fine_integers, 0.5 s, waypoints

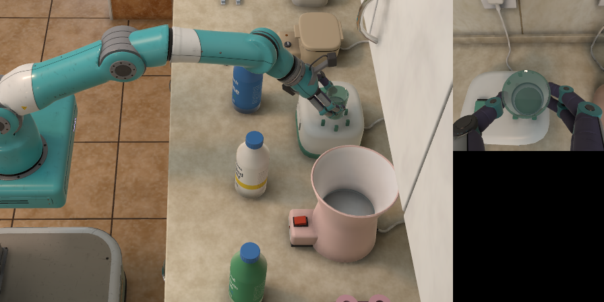R 755 32 158, 74 4 -67, 6 -100 0, 39, tips 0 -29 122, 10 25 123, -10 25 123. Camera 472 -1030 1343, 3 62 -79, 100 -2 3
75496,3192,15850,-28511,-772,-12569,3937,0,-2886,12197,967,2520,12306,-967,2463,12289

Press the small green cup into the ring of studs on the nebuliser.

76002,3802,13183,-28466,-776,-12639,2444,0,-1118,11712,967,1057,11928,-967,1095,11913
